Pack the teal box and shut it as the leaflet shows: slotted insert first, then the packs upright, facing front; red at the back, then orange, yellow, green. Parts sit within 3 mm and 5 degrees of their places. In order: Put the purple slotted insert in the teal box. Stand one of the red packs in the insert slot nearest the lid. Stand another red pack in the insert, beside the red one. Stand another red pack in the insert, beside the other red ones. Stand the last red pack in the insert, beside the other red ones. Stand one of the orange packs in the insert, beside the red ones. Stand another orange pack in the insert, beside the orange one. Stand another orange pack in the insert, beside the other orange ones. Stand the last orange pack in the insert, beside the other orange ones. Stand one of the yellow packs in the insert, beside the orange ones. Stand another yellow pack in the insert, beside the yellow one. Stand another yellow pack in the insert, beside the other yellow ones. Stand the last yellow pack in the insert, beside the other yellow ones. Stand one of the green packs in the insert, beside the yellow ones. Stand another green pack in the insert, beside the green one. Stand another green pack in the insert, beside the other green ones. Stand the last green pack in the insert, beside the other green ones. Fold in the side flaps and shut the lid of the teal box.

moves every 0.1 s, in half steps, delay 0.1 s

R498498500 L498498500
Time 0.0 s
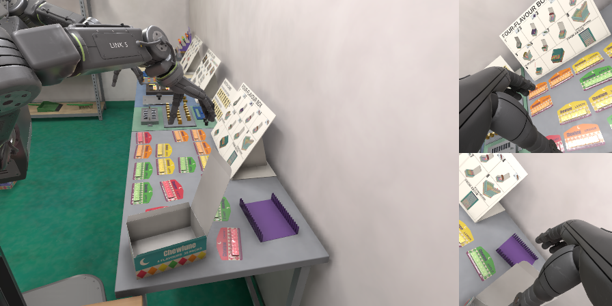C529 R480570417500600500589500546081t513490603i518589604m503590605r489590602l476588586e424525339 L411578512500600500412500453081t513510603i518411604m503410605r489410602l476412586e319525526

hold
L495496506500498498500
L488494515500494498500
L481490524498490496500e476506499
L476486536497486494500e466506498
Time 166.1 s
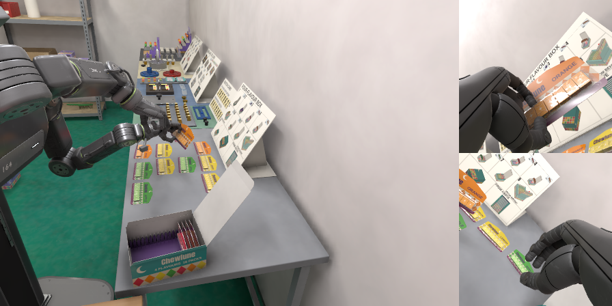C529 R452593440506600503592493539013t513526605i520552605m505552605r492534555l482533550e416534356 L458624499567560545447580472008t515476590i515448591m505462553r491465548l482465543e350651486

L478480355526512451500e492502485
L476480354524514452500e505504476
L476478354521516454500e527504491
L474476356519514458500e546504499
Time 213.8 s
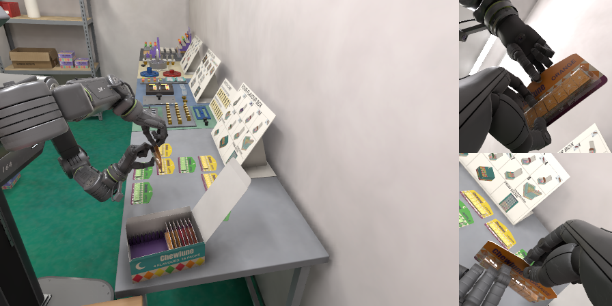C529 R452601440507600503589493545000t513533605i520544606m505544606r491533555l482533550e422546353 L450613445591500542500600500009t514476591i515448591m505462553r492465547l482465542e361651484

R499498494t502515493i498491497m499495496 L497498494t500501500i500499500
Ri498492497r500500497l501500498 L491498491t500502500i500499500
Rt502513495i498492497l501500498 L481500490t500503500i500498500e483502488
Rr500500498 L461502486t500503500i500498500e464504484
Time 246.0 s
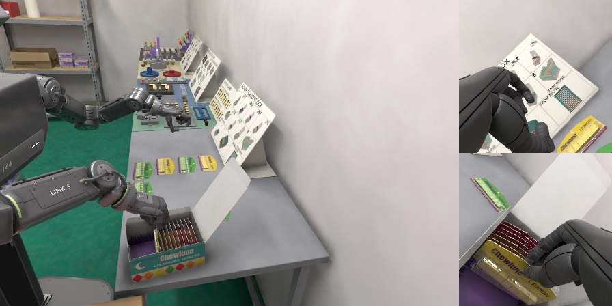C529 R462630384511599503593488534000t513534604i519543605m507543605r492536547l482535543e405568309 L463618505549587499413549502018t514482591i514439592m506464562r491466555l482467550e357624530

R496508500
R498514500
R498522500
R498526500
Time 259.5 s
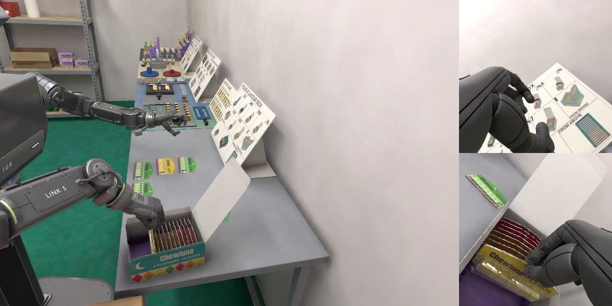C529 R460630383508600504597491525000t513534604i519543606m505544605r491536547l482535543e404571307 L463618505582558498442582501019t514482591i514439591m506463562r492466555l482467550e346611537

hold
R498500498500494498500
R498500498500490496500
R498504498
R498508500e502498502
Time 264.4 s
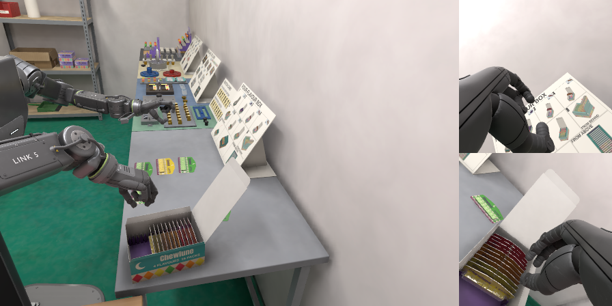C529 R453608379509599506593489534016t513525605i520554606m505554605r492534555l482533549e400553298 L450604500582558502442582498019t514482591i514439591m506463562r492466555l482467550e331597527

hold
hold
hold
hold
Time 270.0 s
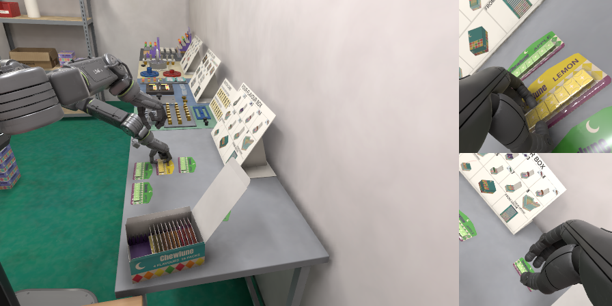C529 R449589446506600503589493545013t513526605i520552606m505552605r492534555l482533549e419541358 L440659504500600500403500474011t514480590i515450591m506463562r492466555l482467550e347599523

L498498498r500500497l501500498
L498484498t500493497i501509496m500500497l501499498
L498464498r500500498
L499428494505500491500m500500497r500500498l500500498
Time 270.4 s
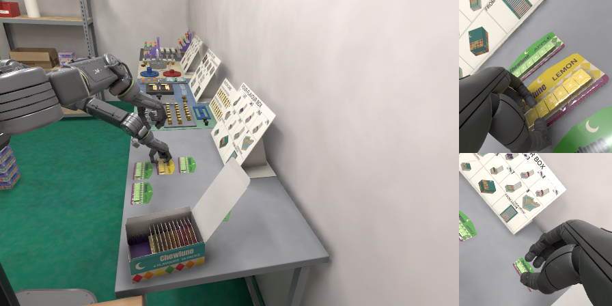C529 R449589446506600503589493545013t513526605i520552606m505552605r492534555l482533549e419541358 L440657504500600500403500474008t514477591i515449592m506463558r492466552l483467547e347597524

L498402486508498479500
L499394470514496463500m500500497r500500498l500500498
L503402454520494452500
L507418438522494444500
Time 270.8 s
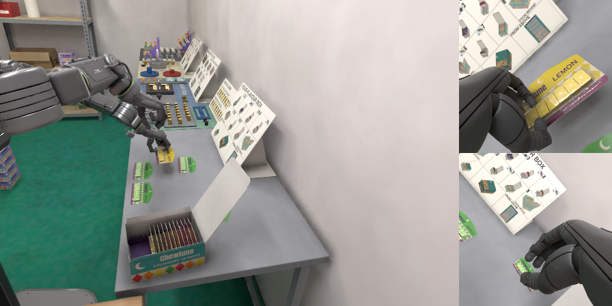C529 R449589446506600503589493545013t513526605i520552606m505552605r492534555l482533549e419541358 L440641501515599506405516473008t514477591i515449592m506463555r492466550l482467545e345592526

L510430431523492438500t500495497m500499498r500499498l500499499
L512440427523492436500
L511448425525490436500e496604433
L511454423525490436500e499604421
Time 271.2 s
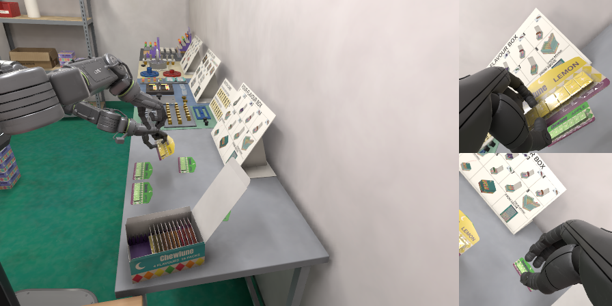C529 R449589446506600503589493545013t513526605i520552606m505552605r492534555l482533549e419541358 L444628488552582524422557475009t514477591i515449592m506462553r492466548l482466544e342607518

L509458421526492434500i502510495r499499499l500499499e502596414
L507462418526492434500e506588410
L505464416526492434500e514576411
L504464412525492436500e524564412
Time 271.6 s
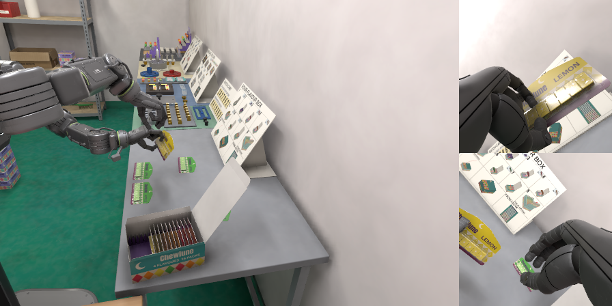C529 R449589446506600503589493545013t513526605i520552606m505552605r492534555l482533549e419541358 L447620477575556537447583481009t514477591i515449592m506462552r491465547l482465543e342620507

L503464406525494436500e525558406
L499466403523494440500e522554398
L493468403522496446500e518548397
L489474418517496458500e517534417
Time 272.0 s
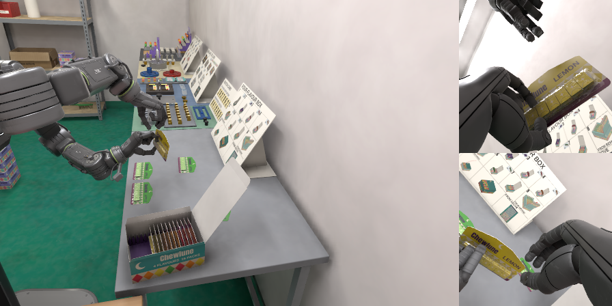C529 R449589446506600503589493545013t513526605i520552606m505552605r492534555l482533549e419541358 L447612459587515547486599495009t514477591i515449592m506462552r491465547l482465543e347633486

L489482438511498471500e511522441
L492490465506500483500e506510464
L496494483e504504484
hold
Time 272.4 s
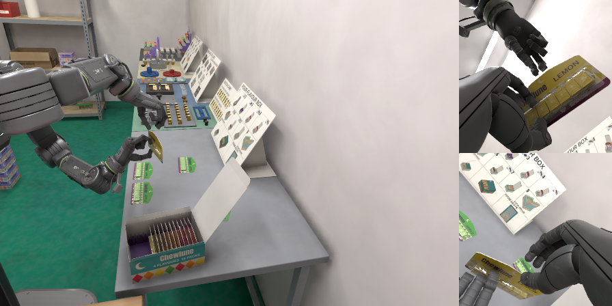C529 R449589446506600503589493545013t513526605i520552606m505552605r492534555l482533549e419541358 L446609451588500548500600500009t514477591i515449592m506462552r491465547l482465543e348636478

hold
hold
R498510498502492500500
R500522500502484498500
R500530498500484498500e505516491
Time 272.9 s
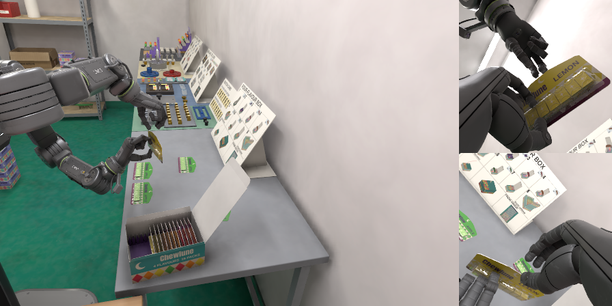C529 R449590446506600504588493547013t513526605i520552606m505552605r492534555l482533549e420543357 L446609451588500548500600500009t514477591i515449592m506462552r491465547l482465543e348636478

R500528498500488500500e504514496
R498522498e502508498
R498516500t500503500i500497500m500497500e502510500
R498510500t500505500i500494500m500495500
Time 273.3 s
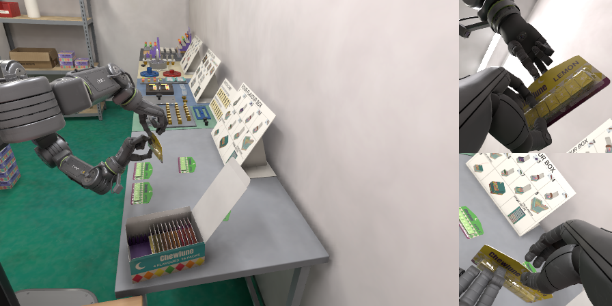C529 R449595446506600504584493553013t513526605i520552606m505552605r492534555l482533549e420544356 L446609451588500548500600500009t514477591i515449592m506462552r491465547l482465543e348636478

R498506500t500505500i500494500m500495500
R498504498t500505500i500494500m500495500
Rt500505500i500495500m500495500
Rt500505500m500495500
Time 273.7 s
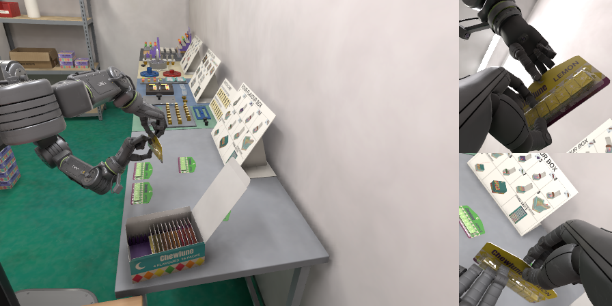C529 R449597446506600504584493553001t513532605i520545606m505546606r492534555l482533549e420545356 L446609451588500548500600500009t514477591i515449592m506462552r491465547l482465543e348636478

R496498498t500505498i499496498m500498498 Lt500496498i502508496r500499500
R496498496t501510495i498494497m500496497r500500498l501500499 L498500496t500499499i501503499r500499500
R497498494t502515493i498492496m499495496l501500498 L497500492t500501500i500499500r500501500
Rr500500497 L491500489r500501500
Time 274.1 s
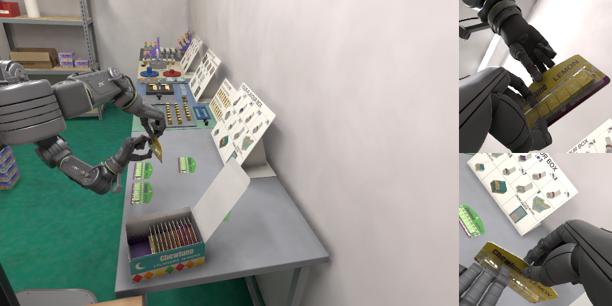C529 R449597446506600504584493553000t513534604i520544605m505544605r492534554l482533549e420545356 L446609451588500548500600500009t515477591i516448592m506462552r491464547l482465543e348636477

Rl500500498 L481498486t499502500i499498500e482504482
Rm500494497r500500498l500500498 L464500482t499503500i499498500e463508474
R498498498r500500498 L446506480t499506500i499493499m500500502r500500501l500501501
Rr500500498l500500498 L434526497t500504499i499493499m500501505r500501503e436502495
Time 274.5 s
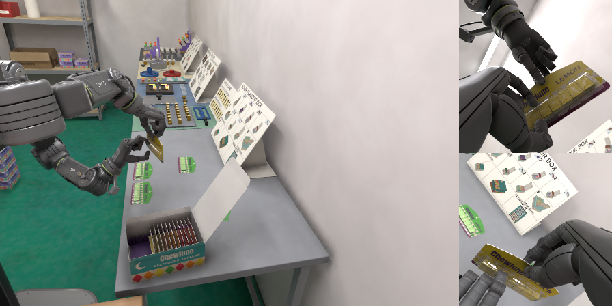C529 R449597445506600504584493553000t513535604i521543605m505544605r492534552l482533546e421545356 L442610448588500548500600500014t514480591i515445593m506462552r491465547l482465543e342637474

R498500496 L433546521502500500500t500501499r500501506l500502504e426496510
R498502484r500500498l500501498 L444566536499508506500m500500505l500501503
R498508466 L456572537497520512500t500499500m500500505l501501504
R501516434500502498500 L473558529493536523500r500500502l501500503
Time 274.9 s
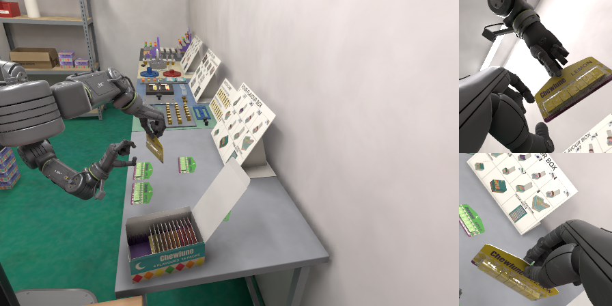C529 R449597444506600504584493553000t513535604i521543605m505544605r492534549l482534544e421545353 L431619452589502545498600500019t514482590i514439592m506463559r492466553l481467546e330635480

R503522406500506498500r500501499l500501499 L483538522492550531500r500500502l501500503
R503528382500508500500e492508396 L490522515496556538500m499500501
R503532369500512500500e484510390 L493518511497558540500r500500501
R505534366500514500500e477514387 L495516511501558544500m500500501r500500501
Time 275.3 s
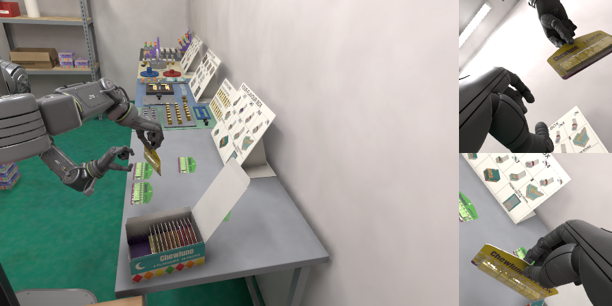C529 R450601430507600504586492551000t513535604i521543605m505544605r492535548l482535543e420547341 L429626455596519520481598499018t514482590i514439592m505463562r492466555l482467549e325628494

R507534364500514500500r500501499e468518388 L495516511505556547500
R509536364500514500500e460522389 L497516512509552549500
R511538366500514498500e454522394 L499518510512546552500
R514538373500514498500 L501518506516536556500
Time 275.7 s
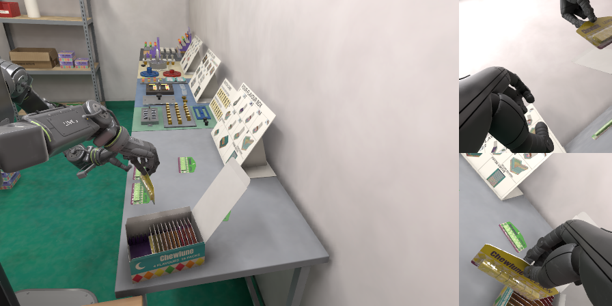C529 R452607406508600504590491543000t513535604i521543605m505544605r492535547l482535543e415550320 L428630456588546488455589512018t514482590i514439592m505463562r492466556l482467550e326611514

R519536385500512500500 L502518504519524561500
R522530416 L502520502519506565500
R522522448498504500500 L502524504519488565500
R515512476 L502526504517472564500
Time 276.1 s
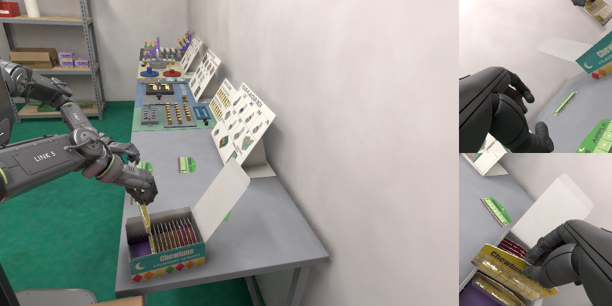C529 R456614384509600504593490537000t513535604i521543605m505544605r492536547l482535543e406555303 L428636457560579483427562529018t514482590i514439592m505463562r492466556l482467550e340593526

L498528502513462562500
L496528498508456557500
L498526498502452553500
L500524498499448548500e560562452
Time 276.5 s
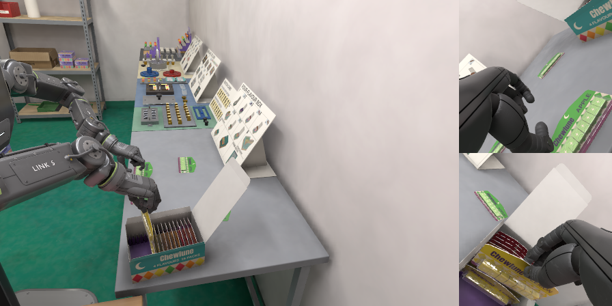C529 R457615382509600503593490536000t513535604i521543605m505544605r492536547l482535543e406555303 L428641458529596499405529511018t514482590i514439592m505463562r492466556l482467550e350600522

L502524496495450544500e580522467
L503522494494458534500e597464493
L502516500495468524500e596428509
L499508506496480514500e563438509
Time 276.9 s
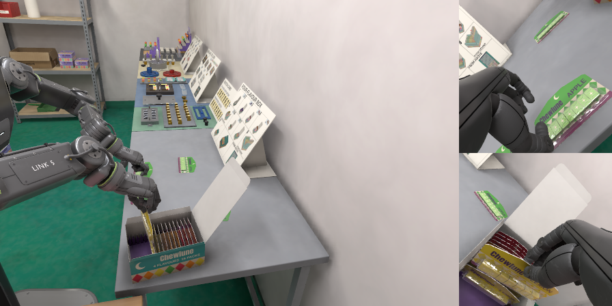C529 R457615382509600503593490536000t513535604i521543605m505544605r492536547l482535543e406555303 L428646457504600501401504483018t514482590i514439592m505463562r492466556l482467550e365598519

Le530466505
hold
hold
hold
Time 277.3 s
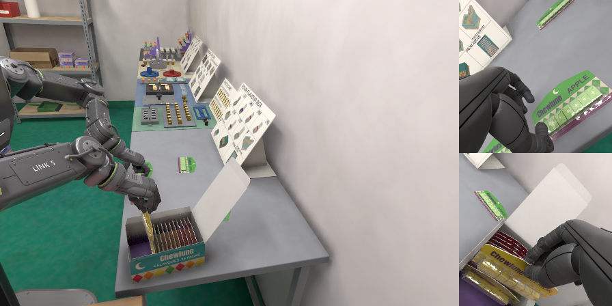C529 R457615382509600503593490536000t513535604i521543605m505544605r492536547l482535543e406555303 L428647458500600500403500477018t514482590i514439592m505463562r492466556l482467550e369593520

hold
Rt503514495i497492497
hold
R498498502
hold
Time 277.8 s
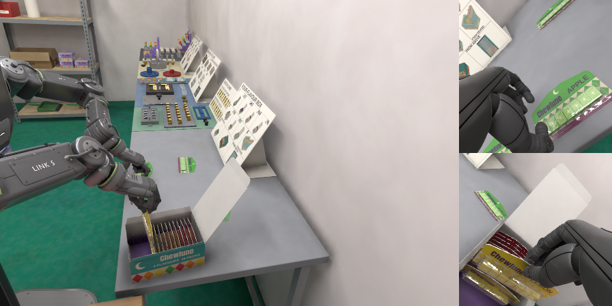C529 R457615382509600503593490536000t513535604i520543605m505544605r492536547l482535543e406555303 L428647458500600500403500477018t514482590i514439592m505463562r492466556l482467550e369593520

hold
hold
R498510500502504500500 L498510498
R496520500504508500500 L498524498
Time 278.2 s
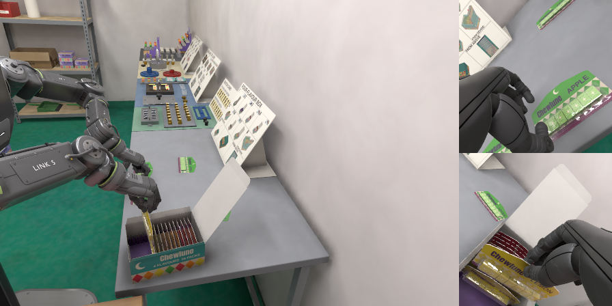C529 R458615383509600503593490536000t513535604i520543605m505544605r492536547l482535543e406555303 L428647458500600500403500477018t514482590i514439592m505463562r492466556l482467550e369593520

R496524498504510500500 L498534498
R496522498502510498500 L500538500
R496530500 L498536500
R496538500e506518505 L498534500
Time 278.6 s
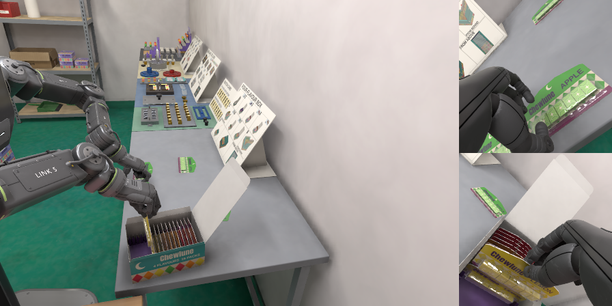C529 R457620382509599505595490530000t513535604i520543605m505544605r492536547l482535543e407558304 L428653458500600500403500477018t514482590i514439592m505463562r492466556l482467550e369596519

R498544500e507522507 L498528500
R498544500e507518507 L498524500
R498536500e505520509 L498516500
R498526500 L498510500
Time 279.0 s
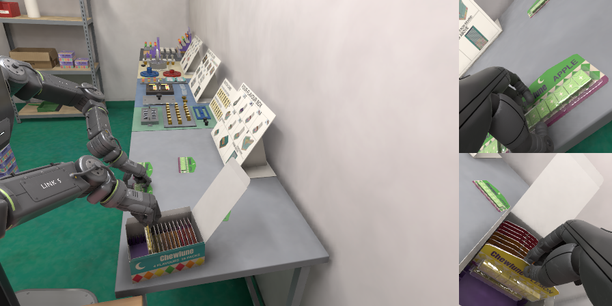C529 R457629383510599505595489530000t513535604i520543605m505544605r492536547l482535543e408563305 L428659458500600500403500477018t514482590i514439591m505463562r492466556l482467550e368598518

R498514500
hold
hold
Li500500501
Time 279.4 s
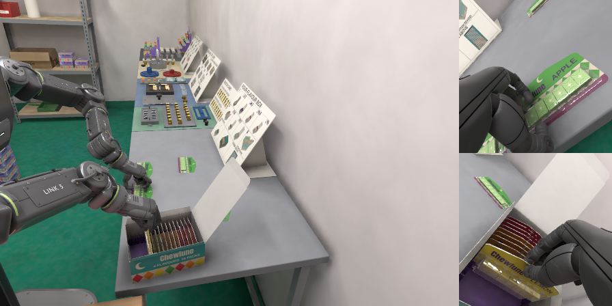C529 R457631383510599505595489530000t513535604i520543605m505544605r492536547l482535543e408564305 L428659458500600500403500477018t514482590i514439591m505463562r492466556l482467550e368598518

hold
R498500500t502514494m500495497 Lt500497500i500502501
R498504500 Lt501495500i501504501
R498510498502498502500
R498516498 Li500504501
R498522498 Lt500501500i500504500
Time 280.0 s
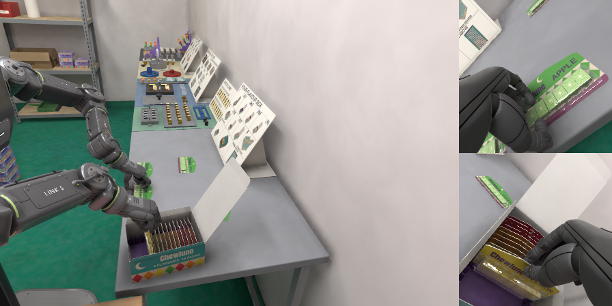C529 R457632383509599505595490530000t513535604i520543606m506545605r492536547l482535543e408565305 L428659458500600500403500477013t514478590i515443591m505463562r492466556l482467550e368598518

R498524500 Lt499503500i500504501
R498524502 Li501504501
R498516502 Li501504501
R498508500 Li500504500
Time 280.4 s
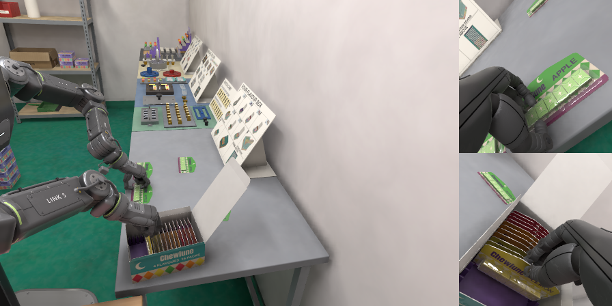C529 R457637383509599505595490531000t513535604i520543606m506545604r492536547l482535543e408568306 L428659458500600500403500477012t514480590i515448591m505463562r492466556l482467550e368598518

Lt501498500i500501500
Lt501494499i500502499m500500498r500500498l500500499
Lt501491498i501505497m500500497l500500498
Rt502510496i498493497m499496498 Li501506497r500500497
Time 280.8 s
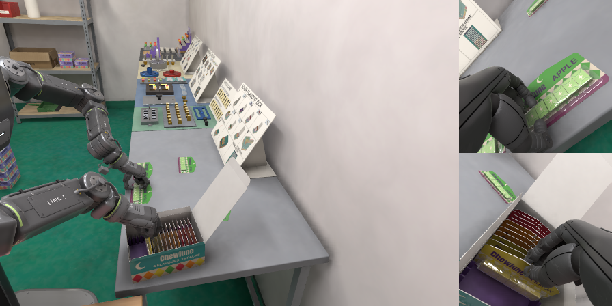C529 R457637383509599506595490531000t513535604i520543606m506545604r492536547l482535543e408568306 L428659458500600500403500477009t514478590i515449591m505463561r492466555l482467549e368598518

Rt501503499i499498499m500499500 Lt501492497i502509496m500500497l501500498
R500502500t500499500i500501500m500501500 L500498500r500500498l501500498
Rt500499500i500502500m500501500 L500486500m500500497r500500498
Rt500499500i500502500m500502500 L500466498502500498500r500500498l500500498
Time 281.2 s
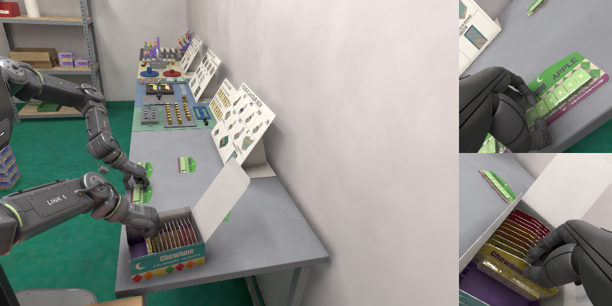C529 R457637383509599506595490531000t513533604i520545606m506546605r492536547l482535543e408568306 L428658458500600500403500477008t515476591i516448591m506463558r492466552l483467546e368598518

R496492500t500498500i500503500m500503500 L498440498505508489500
R496482500t500495500i500508500m500506500r500500501l500500501 L498422500509516477500m500500498r500500498l500500498
R496470504t500493500i500508500m500506500r500499504l500500502 L500420502510526465500
R496460514r500499503l500499503e507476509 L504426504509532455500
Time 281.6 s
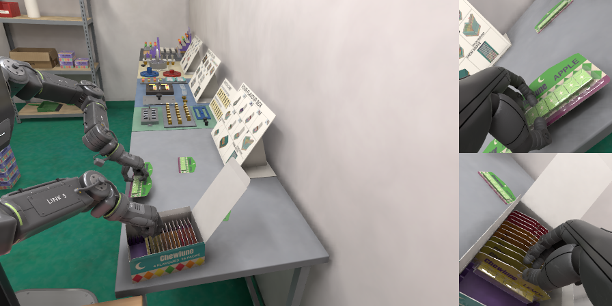C529 R457635383509599506595490531010t513529604i520551605m506551605r492535549l482535544e408567305 L428646458512599504402512485008t515476591i516448592m506463555r492467549l482467544e366594521

R494442536r500499505l501498505e518464522 L507432505508534447500t500494497m500500498r500499498l500499499
R491426559498498500500 L513438508507532440500
R487416583498496500500r500499504l500500502 L519444512503526438500
R485414601498492500500i500499500l500500502 L524450515501520436500
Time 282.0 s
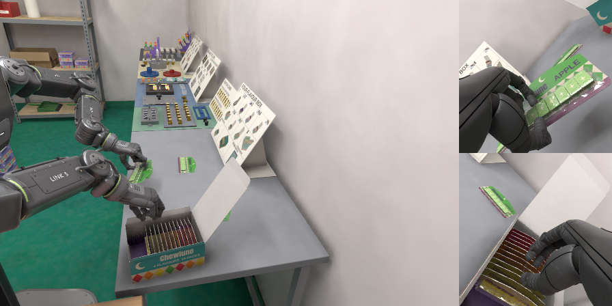C529 R456625390509599505594490531015t513526604i520554605m506553605r492534553l482533548e410562309 L431636459541591503409541503008t514476591i516448592m506463553r492466548l482466543e360589525

R484418609498490502500t500505499i499497499m499498499r500500501l500500501e539452585 L529452513499510434500e479500506
R483422613498490502500t500501500i500498500m500499500r500500501e534450592 L529454511499500434500m500499499r500499499l500499499e497518494
R483424615498490502500t500504499i500498499m500498499r500501500e529454596 L532456506497490433500
R483426617500490502500t501508498i499496499m500496499r500500498l500500498e523460599 L532458500497480435500
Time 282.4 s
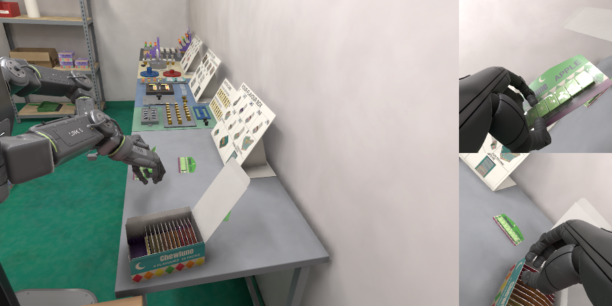C529 R453608412508600504592492537011t513528604i520552605m505552604r492534555l482533550e418551328 L439625462577564502436577507008t514476591i516449591m506462552r492465547l482465543e356590526

R483428617500490502500t500498501i500501501m500500501r499500500l500500501e517462603 L531458491499472437500e522586452
R481432617500490500500i500502501r500500501e510466604 L528458485503466442500e513608435
R481434611500490500500l500500501e503470601 L523458474504460444500e506624414
R482440603500492500500t500498500e497476594 L518460466506456448500e504628392
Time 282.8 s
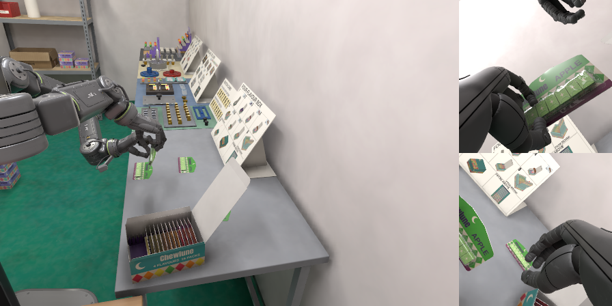C529 R450596434506600503590493543012t513527605i520552606m505552605r492534556l482533550e420545346 L445617461593532518467595498008t514476591i516449591m506462552r492465547l482465542e359607516

R487452579e495482576 L511466455508456451500e504622376
R490468553 L502472448509458457500e499608369
R493482527 L495480451510466467500e495582385
L492488461508474479500e492556413
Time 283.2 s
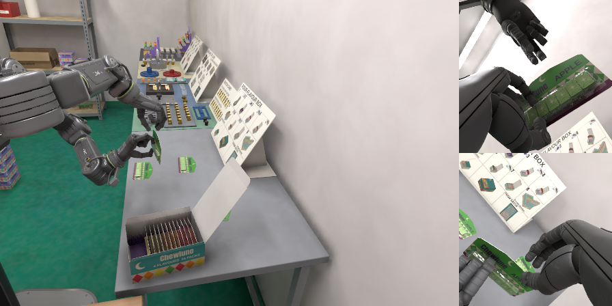C529 R449590445506600503589494545013t513527604i520552605m505552605r492534556l482533550e420542356 L447611455591508541492600498008t514476591i516449591m506462552r492465547l482465542e359623499

L495494477505486489500e496528449
hold
R498500498500498500500
hold
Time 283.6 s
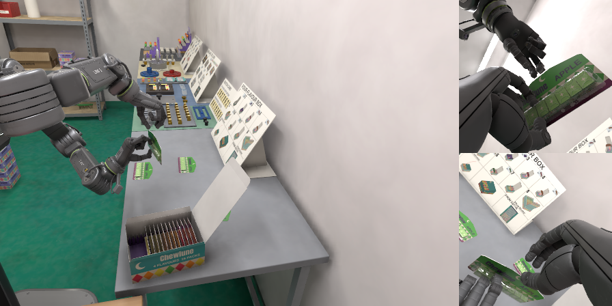C529 R449589446506600503589493545013t513527604i520552605m505552605r492534556l482533550e419542358 L446609451587500549499600500008t514476591i516449591m506462552r492465547l482465542e358630488

hold
R501510494506494501500
R503522490512490503500
R503532490512490503500
